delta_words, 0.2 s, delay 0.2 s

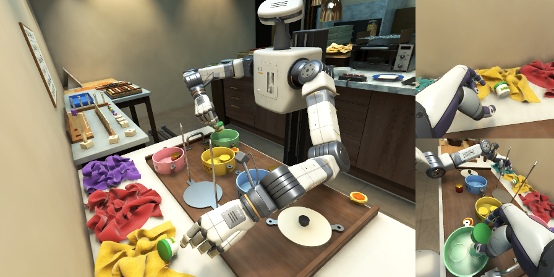R 4 360 880, 42 91 -6, -9 -2 -100, 29, tips 15 16 124, 15 76 125, 6 44 64, -10 42 57, -21 41 52. L -69 415 352, -60 77 22, 67 33 67, 34, tips 15 -13 124, 15 -80 125, 6 -44 74, -10 -40 66, -21 -39 59. Base. Camera 488, -4 43 90, 99 10 0

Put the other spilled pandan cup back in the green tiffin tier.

R right 1 down 17 away 9 tipnear 1 ccw 16 tipleft 18 close 15t501507499i501493499m500500501r500500500l500500500 L left 46 down 15 away 5 tipaway 0 close 1t500500500i500500500m500500499r500500500l500500500 B500500500
